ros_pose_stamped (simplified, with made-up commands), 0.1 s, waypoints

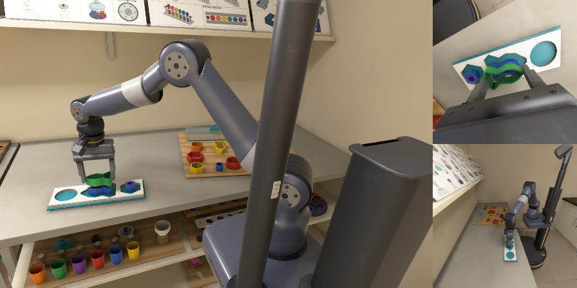R 431 426 71, -1 -1 -100, 12 99 -1, 75. Base. Camera -360 388 558, 82 -37 -44, -38 -92 7
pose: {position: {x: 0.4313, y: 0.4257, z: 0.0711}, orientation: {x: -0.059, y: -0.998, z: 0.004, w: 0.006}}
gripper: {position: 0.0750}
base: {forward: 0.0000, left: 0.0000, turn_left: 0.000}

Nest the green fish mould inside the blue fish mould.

pose: {position: {x: 0.4321, y: 0.4311, z: 0.0653}, orientation: {x: -0.056, y: -0.998, z: 0.001, w: 0.006}}
gripper: {position: 0.0666}
base: {forward: 0.0002, left: -0.0006, turn_left: 0.000}
